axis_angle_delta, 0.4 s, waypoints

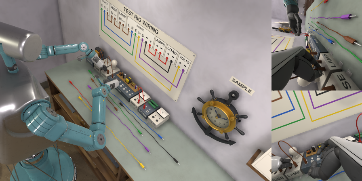R 592 1 127, 37 78 -50, 91 -42 0, 13, tips 18 27 107, 18 67 108, 6 43 74. L 665 162 67, 58 -5 -81, 1 100 -6, 0, tips 12 -36 123, 16 -56 125, 7 -45 63. Base. Camera -46 -777 1136, 52 44 -73, 74 -66 13

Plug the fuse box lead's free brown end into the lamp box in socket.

right position: 0.1 0.1 -0.1; rotation: -0.57 0.82 0.00 0.1; gripper: 1.4; thumb: 0.0 0.0 0.0; middle: 0.0 0.0 0.0
left position: -0.1 0.1 -0.6; rotation: 0.57 0.82 0.01 1.0; thumb: 0.7 -1.9 -0.7; index: 0.4 2.3 -1.0; middle: 0.0 0.0 0.0
